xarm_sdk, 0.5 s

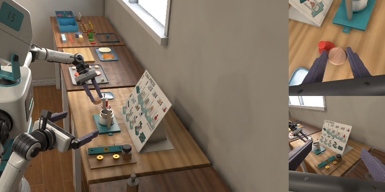R 346 -249 1255, 56 80 -23, 77 -60 -21, 128. L 436 576 920, 44 -42 -80, -79 -60 -11, 50. Base. Camera 368 -1322 1926, 16 87 -46, 99 -15 6
right.set_servo_cartesian([346.3, -248.6, 1255.1, -138.3, -72.0, 11.8])
right.set_gripper_position(850)
left.set_servo_cartesian([435.5, 576.0, 919.8, -172.1, -36.6, -57.3])
left.set_gripper_position(334)
base.move(0.0, 0.0, 0.0)

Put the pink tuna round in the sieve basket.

right.set_servo_cartesian([346.4, -248.6, 1255.1, -138.3, -72.0, 11.8])
left.set_servo_cartesian([433.7, 575.5, 931.4, -172.1, -36.7, -57.0])
left.set_gripper_position(326)
